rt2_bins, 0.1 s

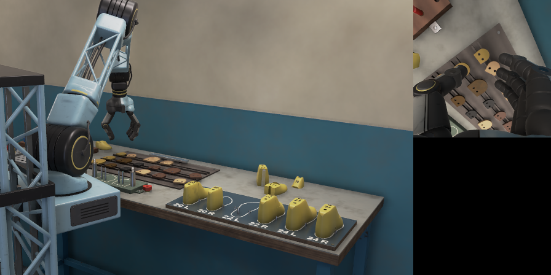R 603 563 112, 12 14 -98, 93 -35 6, 56, tips 0 -41 175, 30 39 178, 0 39 178, -30 39 178. Base. Camera -521 -1236 594, 65 72 -23, 75 -66 3

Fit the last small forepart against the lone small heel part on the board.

0 131 151 128 130 126 135 160 128 128 128 128 128 128 128 128 128 128 128 128 128 128 128
